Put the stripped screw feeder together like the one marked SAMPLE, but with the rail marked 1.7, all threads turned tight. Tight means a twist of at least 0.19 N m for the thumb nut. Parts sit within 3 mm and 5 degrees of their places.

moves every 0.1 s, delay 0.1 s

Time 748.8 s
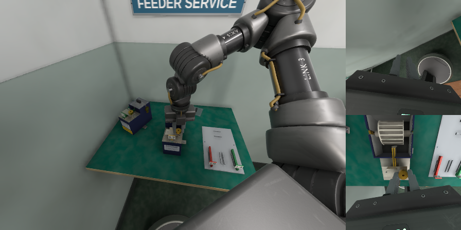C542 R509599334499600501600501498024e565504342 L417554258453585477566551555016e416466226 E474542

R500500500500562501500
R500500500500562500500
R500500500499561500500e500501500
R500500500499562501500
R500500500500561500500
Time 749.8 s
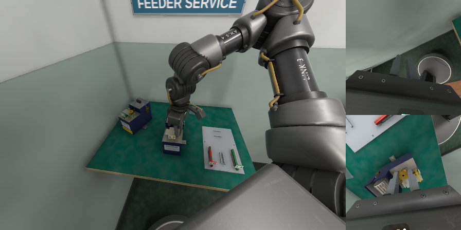C542 R509599334500600501455501411024e565504343 L417554258453585477566551556016e416466226 E474542

hold
R500500500
R500499500500494500500e501496498
R500496500500484500500
R500495500500469500500
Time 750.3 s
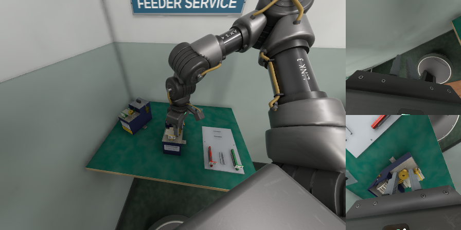C542 R509599334500600501452501412029e564504342 L417554257453585477566551556016e416466225 E474542

R500496499500453500500
R500498500500443500500e501497498
R500500500500439500500
R500500500500438500500
R500500500501438500500e500499499
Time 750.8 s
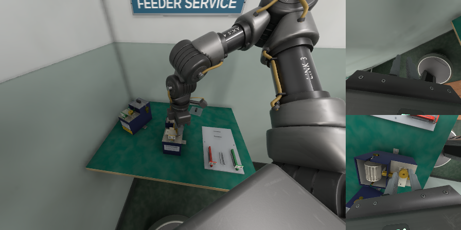C542 R509598334500600501538501408029e565503342 L417555258453585477566551556016e416466226 E474542

R500500500501438500500
R500500500501439499500
R500500500500439499500e500499499
R500500500500438500500
R500499500500439500500
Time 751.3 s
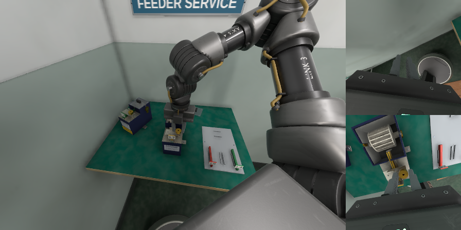C542 R509598334499600501600501491029e565503342 L417554257453585477566551555016e416466226 E474542

R500499500501439500500e500499500
R500500500501439500500
R500500499500439500500e500498499
R500500499500438500500
R500500500500438500500
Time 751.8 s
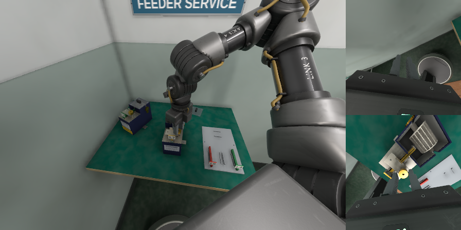C542 R509598334499600500556500583029e566503341 L417555258453585477566551555016e416466226 E474542

R500500500501439500500e499499499
R500500500501439500500
R500499500500439500500
R500500500500438499500e499499499
R500500500500438499500
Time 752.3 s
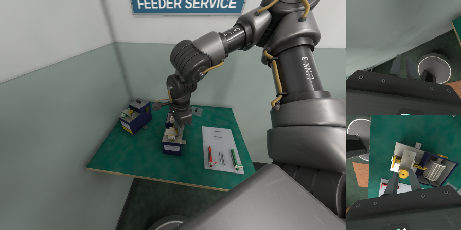C542 R509598334499600500453500588029e566503342 L417555258453585477566551556016e416466226 E474542

R500500500500439500500
R500500500500443500500e500498499
R500500500501451500500
R500501500501464500500
R500504499500478500500
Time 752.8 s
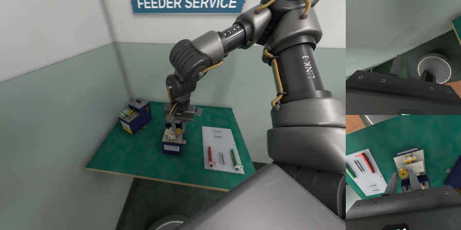C542 R508598334500600500401500511029e565501341 L417554257453585477566551556016e416466225 E474542

R500505500500490500500
R500503500
hold
hold
R500499500500500500471
